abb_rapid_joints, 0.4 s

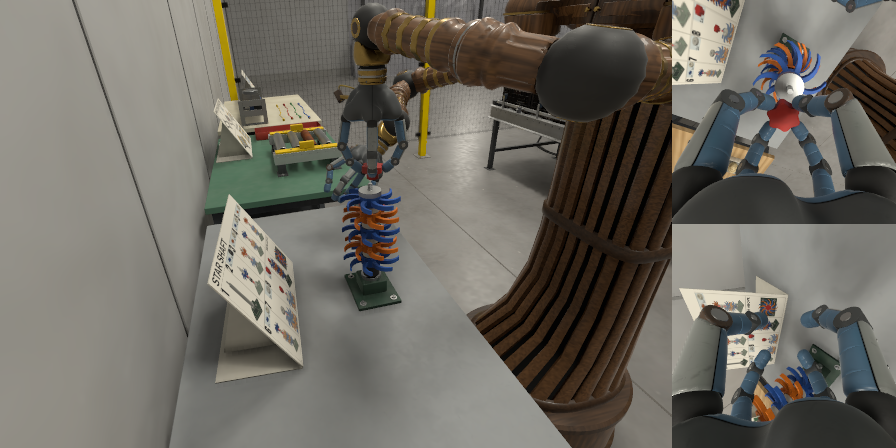R joints 64 77 -108 131 26 -65 -65, 681 -205 200, 69 13 -71, -63 60 -50, 69, tips 0 -44 179, 45 0 179, 0 45 178, -45 0 178. L joints 29 94 -81 103 96 -98 147, 647 40 380, 1 0 -100, -29 -96 0, 41, tips 0 30 178, 31 0 178, 0 -31 178, -31 0 178. Torso joints 326. Base. Camera 882 818 669, -16 -87 -48, -98 21 -6
T_ROB_R: MoveAbsJ [64.4,76.9,-108.1,131.2,26.3,-65.1,-65.3], vmax, fine, tool0;
T_ROB_R: g_MoveTo 69.4;
T_ROB_R: Set_thumb [0.0,-44.3,178.6];
T_ROB_R: Set_index [45.0,0.3,178.9];
T_ROB_R: Set_middle [0.3,44.7,178.5];
T_ROB_R: Set_ring [-44.5,0.2,178.3];
T_ROB_L: MoveAbsJ [29.1,94.2,-80.8,102.7,95.5,-97.8,147.2], vmax, fine, tool0;
T_ROB_L: g_MoveTo 41.4;
T_ROB_L: Set_thumb [0.0,29.7,178.1];
T_ROB_L: Set_index [30.5,-0.1,178.0];
T_ROB_L: Set_middle [0.2,-31.3,178.3];
T_ROB_L: Set_ring [-30.6,-0.3,178.1];
Set_torso [326.2];
Set_base [0.0,0.0,0.0];

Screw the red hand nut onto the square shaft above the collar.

T_ROB_R: MoveAbsJ [64.4,76.9,-108.0,131.2,26.3,-65.2,-65.2], vmax, fine, tool0;
T_ROB_R: Set_index [45.5,0.4,178.5];
T_ROB_R: Set_middle [0.3,44.7,178.4];
T_ROB_R: Set_ring [-44.6,0.2,178.2];
T_ROB_L: MoveAbsJ [26.9,92.7,-81.8,102.1,93.9,-96.8,148.6], vmax, fine, tool0;
T_ROB_L: g_MoveTo 26.5;
T_ROB_L: Set_thumb [0.0,2.7,162.0];
T_ROB_L: Set_index [-8.3,-1.6,153.1];
T_ROB_L: Set_middle [-2.1,7.8,153.2];
T_ROB_L: Set_ring [8.3,0.5,153.3];
Set_base [0.1,-0.1,0.0];
